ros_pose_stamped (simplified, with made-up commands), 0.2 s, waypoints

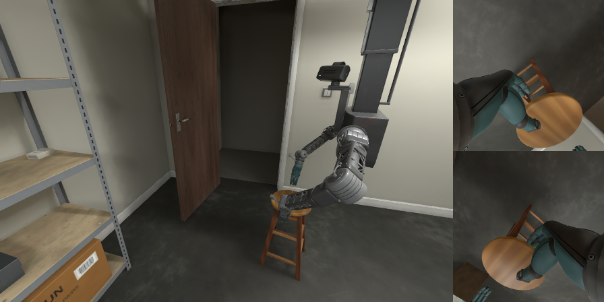R 323 -84 621, -4 96 -27, 10 -26 -96, 66, tips 15 6 125, 21 88 126, 4 88 125, -12 88 122. L 308 277 607, 3 -95 -31, -8 -32 95, 66, tips 15 -6 124, 21 -87 125, 4 -88 125, -13 -88 122. Base. Camera 160 1288 1397, 44 -81 -38, -88 -47 -1
right_pose: {position: {x: 0.3227, y: -0.0837, z: 0.6213}, orientation: {x: -0.795, y: -0.052, z: -0.017, w: 0.605}}
right_gripper: {position: 0.0662}
right_thumb: {thumb_x: 0.0146, thumb_y: 0.0065, thumb_z: 0.1249}
right_index: {index_x: 0.0212, index_y: 0.0876, index_z: 0.1257}
right_middle: {middle_x: 0.0036, middle_y: 0.0878, middle_z: 0.1254}
right_ring: {ring_x: -0.0124, ring_y: 0.0882, ring_z: 0.1217}
left_pose: {position: {x: 0.3083, y: 0.2769, z: 0.6072}, orientation: {x: 0.810, y: -0.024, z: 0.039, w: 0.585}}
left_gripper: {position: 0.0662}
left_thumb: {thumb_x: 0.0147, thumb_y: -0.0061, thumb_z: 0.1245}
left_index: {index_x: 0.0213, index_y: -0.0870, index_z: 0.1253}
left_middle: {middle_x: 0.0037, middle_y: -0.0876, middle_z: 0.1254}
left_ring: {ring_x: -0.0128, ring_y: -0.0878, ring_z: 0.1218}
base: {forward: 0.0000, left: 0.0000, turn_left: 0.000}

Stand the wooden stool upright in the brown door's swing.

right_pose: {position: {x: 0.3133, y: -0.0873, z: 0.6172}, orientation: {x: -0.793, y: -0.011, z: -0.003, w: 0.609}}
right_gripper: {position: 0.0664}
right_thumb: {thumb_x: 0.0151, thumb_y: 0.0063, thumb_z: 0.1248}
right_index: {index_x: 0.0214, index_y: 0.0878, index_z: 0.1255}
right_middle: {middle_x: 0.0037, middle_y: 0.0875, middle_z: 0.1254}
right_ring: {ring_x: -0.0125, ring_y: 0.0887, ring_z: 0.1217}
left_pose: {position: {x: 0.3106, y: 0.2677, z: 0.6127}, orientation: {x: 0.798, y: -0.001, z: 0.012, w: 0.603}}
left_gripper: {position: 0.0656}
left_thumb: {thumb_x: 0.0148, thumb_y: -0.0062, thumb_z: 0.1245}
left_index: {index_x: 0.0213, index_y: -0.0872, index_z: 0.1253}
left_middle: {middle_x: 0.0038, middle_y: -0.0873, middle_z: 0.1253}
left_ring: {ring_x: -0.0127, ring_y: -0.0877, ring_z: 0.1217}
base: {forward: -0.0004, left: -0.0002, turn_left: 0.001}
